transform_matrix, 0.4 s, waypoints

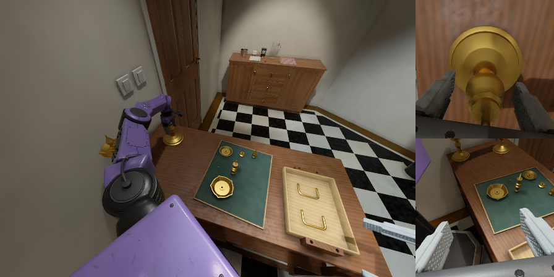R 373 -141 370, -13 83 -55, 97 21 9, 94. L 391 747 94, 0 0 -100, -87 -49 0, 80. Base. Head 48 46. Camera 104 60 731, 47 51 -72, 74 -67 0
right matrix: -0.185 0.974 -0.129 0.373 0.521 0.208 0.828 -0.141 0.833 0.086 -0.546 0.370; gripper: 0.094
left matrix: 0.490 -0.872 0.001 0.391 -0.872 -0.490 -0.001 0.747 0.001 0.000 -1.000 0.094; gripper: 0.080
base: 0.000 0.000 0.000
head: 0.833 0.807

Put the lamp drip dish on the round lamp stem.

right matrix: -0.185 0.974 -0.129 0.373 0.521 0.209 0.828 -0.141 0.833 0.085 -0.546 0.370
left matrix: 0.525 -0.850 0.027 0.396 -0.851 -0.525 0.008 0.737 0.007 -0.027 -1.000 0.177; gripper: 0.094
